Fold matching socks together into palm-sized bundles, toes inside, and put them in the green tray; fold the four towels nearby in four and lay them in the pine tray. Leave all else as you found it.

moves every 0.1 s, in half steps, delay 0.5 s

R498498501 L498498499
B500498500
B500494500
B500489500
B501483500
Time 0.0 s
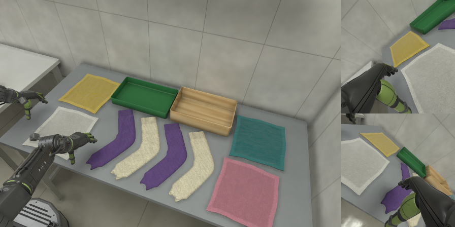C548 R412717384501600499531500595096t515488623i521606624m504606625r487607622l472604602e399647288 L342715443500600501468501405096t515512623i521394624m504394625r487393622l472396602e258658432

B501476500
B501471500
B501466500
B501462500
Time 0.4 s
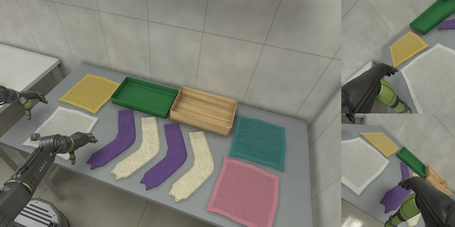C548 R413717384501600499531500595096t515488623i521606624m504606625r487607622l472604602e400648288 L343715442500600501468501405096t515512623i521394624m504394625r487393622l472396602e259658432

L498498501 B501457500
B502453500
B502450500
B502447500
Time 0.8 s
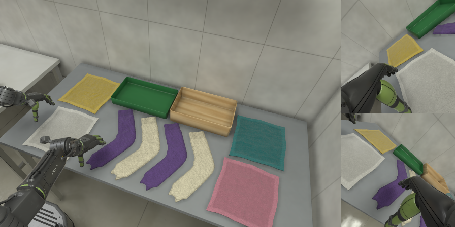C548 R424717381500600499531500595096t515488623i521606624m504606625r487607622l472604602e409648285 L354715439500600501468501405096t515512623i521394624m504394625r487393622l472396602e268658429

B502443500
B502441500
B502440500
R498498499 B502439500
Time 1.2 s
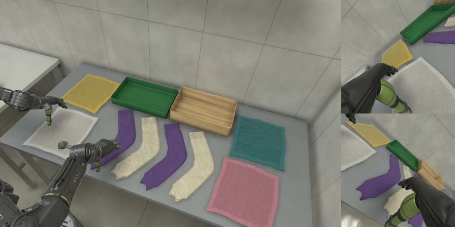C548 R443717375501600500531500595096t515488623i521606624m504606625r487607622l472604602e427648280 L372715434500600501468501405096t515512623i521394624m504394625r487393622l472396602e286658424

B502438501
B502438501
B502439500
B502440500
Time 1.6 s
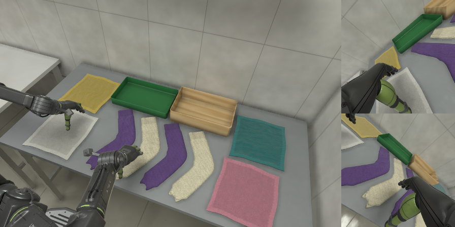C548 R467717368500600500531500595096t515488623i521606624m504606625r487607622l472604602e451648273 L397715427500600501468501405096t515512623i521394624m504394625r487393622l472396602e309658417

B502442500
B502443500
B502446500
B502449500
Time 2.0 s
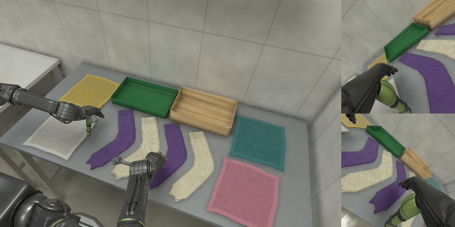C548 R493717361500600499531500595096t515488623i521606624m504606625r487607622l472604602e477647265 L423715419500600501469501405096t515512623i521394624m504394625r487393622l472396602e335658409

B501453500
B501457500
B501461500
B501466500
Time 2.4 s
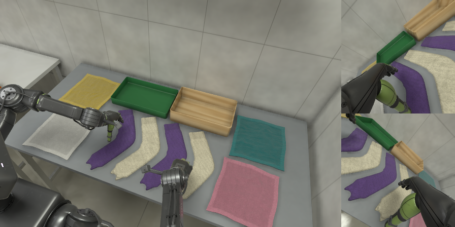C548 R517717353500600500531500595096t515488623i521606624m504606625r487607622l472604602e502647258 L447715412500600501469501405096t515512623i521394624m504394625r487393622l472396602e360658402

B501471500
B501477500
B501483500
B501488500
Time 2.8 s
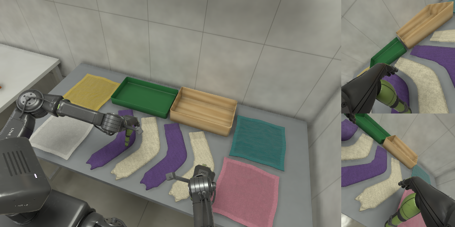C548 R537717348500600500531500595096t515488623i521606624m504606625r487607622l472604602e522647252 L466715406500600501469501405096t515512623i521394624m504394625r487393622l472396602e380658396

B500493500
hold
hold
hold
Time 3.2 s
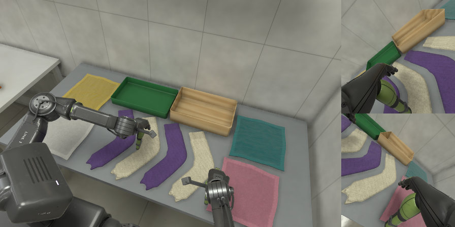C548 R548717344500600500531500595096t515488623i521606624m504606625r487607622l472604602e534647248 L478715403500600501469501405096t515512623i521394624m504394625r487393622l472396602e392658393

hold
hold
hold
Re507518496
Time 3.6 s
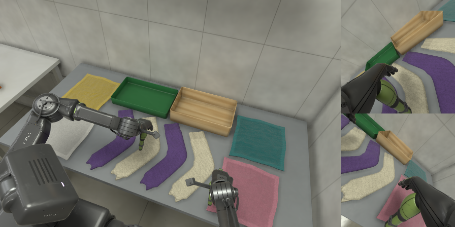C548 R551717344500600499531500595096t515488623i521606624m504606625r487607622l472604602e538647247 L480715402500600501469501405096t515512623i521394624m504394625r487393622l472396602e396658392

Re516538489
Re518546489
Re516544489
Rt500502501i500498501m500498500r500498500l500498501e514544492 Lt500498501i500502501m500502500r500502500l500502501
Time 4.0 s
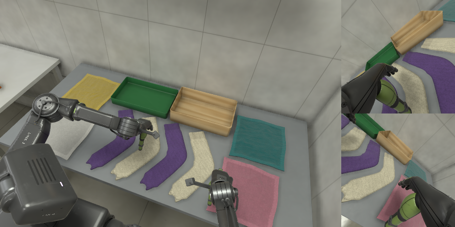C548 R551717344500600499531500595096t515488623i521606624m504606625r487607622l472604602e538647247 L480715402500600501469501405096t515512623i521394624m504394625r487393622l472396602e396658392

R494498514500498500500t500512501i500488501m500488500r500488500l500491505 L499498496500502500500t500489501i500512501m500512500r500512500l500509505
R488498537500494500500t500511501l500492504 L501498489500504500500r500512500
R483498557499492498500t500513500i500488500m500488500r500489500l501493503 L503498482500506500500t500487500i500512500m500512500r500512500
R479498566500492500500t500511500i500489500m500488500r500488500l501489503 L507500479500508500500t500488500i500511500m500512500r500512500l501511503
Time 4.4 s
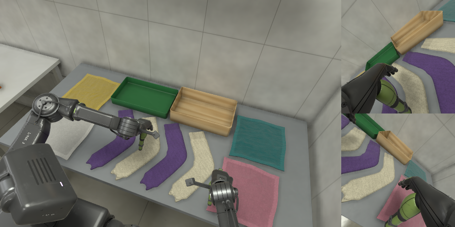C548 R551717344500600500531500595096t515488623i521606624m504606625r487607622l472604602e540654246 L480715402500600501469501405096t515512623i521394624m504394625r487393622l472396602e396658392

R475498574500490500500t500508500i500495500m500493500r500493500l500495502 L508500477500510500500t500495500i500501500m500503500r500506500l501508502
R475498580500488500500t500512500i500494500r500492500l499495501 L507500475500510500500t500488500i500507500m500504500r500507500l500507501
R474500582502488499500t500504500i500496500m500496500e526646621 L509502473499512498500t500495500i500504500m500505500r500504500l499501499
R469502582502488499500t500512500i500494500e505610621 L508502471499512498500t500496500i500504500m500505500l499498499
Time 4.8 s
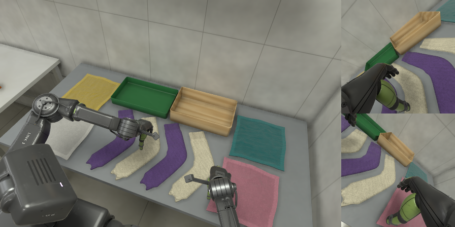C548 R549717349500600500528500596081t515499624i521594626m504596625r487596622l472596607e545662248 L481715401500600501467501406082t515502624i521406626m504405625r487404622l472404607e396658392

R465500583499486498500t500499500i500499500m500499500l500501499e495574614 L506502469500512500500t500499500m500501500l499498498
R465500581499486498500m500498500l500500499e486548606 L506502469500512500500t500487499i500507500m500502500
R466502578502488499500i500501500m500499500 L508506469500512500500t500501500i500501500l499498499
R466504578502488499500 L510508468500512500500m500502500l500498499
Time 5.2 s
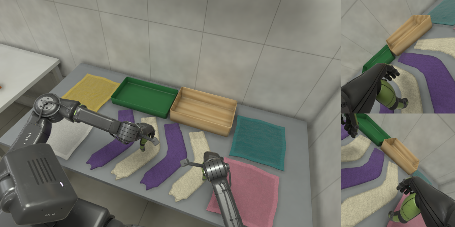C548 R545717366500600500521501598061t515511624i521586625m504587625r488586622l473586610e556685267 L483715396500600501460501408063t515490624i521413626m504412625r488414622l473416611e397658391

R466504576502486499500 L510508468500512500500
R462504577502486499500 L509508466500512500500
R460506578502486499500 L507510467498512501500
R459506576502486499500 L507510467498512501500
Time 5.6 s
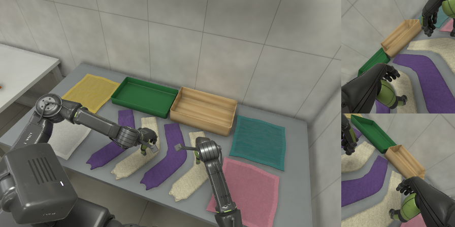C548 R538718384500600499511501599056t515512624i521583626m504584625r488584622l472586609e555703293 L485717389500600501452501412051t515483624i521419626m504416625r488416622l473416609e399658391

R460510572502488499500 L509514464499512498500
R459516568502490499500 L509520464499512498500e515520500
R461522561502490499500 L508526469500512500500e516542506
R465530552500492500500 L507532473500510500500e517556508
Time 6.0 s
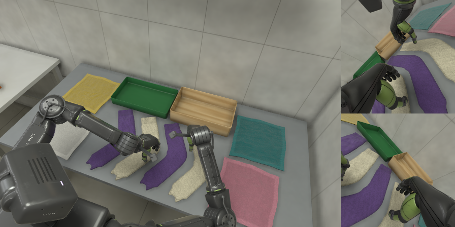C548 R530720401500600500501500600057t515511624i521583626m504583625r488584622l472585609e550708312 L487719382500600501444500417057t515489624i521417626m504417625r488416622l473414609e402659390

R468534542502494499500 L506536476500508500500e513560509
R473536535502494499500 L504536478500508500500e514556504
R475534530502494499500 L502534479500506500500e511558503
R479530527500496500500 L501532481500504500500e509556502
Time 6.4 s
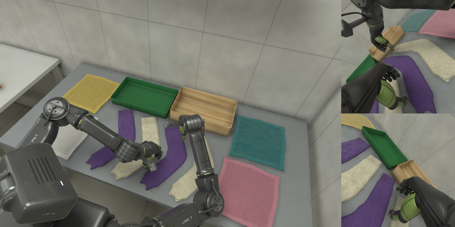C548 R522723417500600500491500600057t515511624i521583626m504583625r488584622l472585609e542709327 L489723375500600500436500423057t515489624i521417626m504417625r488416622l473414609e404661390

R481526522500496500500 L502526485499504498500e506550500
R482520518 L501520487502506499500e506540500
R487512512502498499500 L500512492502504499500
hold
